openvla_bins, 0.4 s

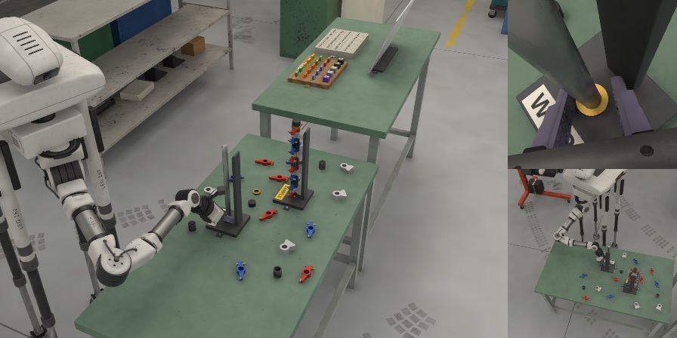R -91 176 2038, 59 33 74, 58 46 -67, 38. Base. Camera 1354, -2 -82 -58

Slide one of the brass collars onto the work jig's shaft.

115 120 112 128 128 128 88 128 128 128
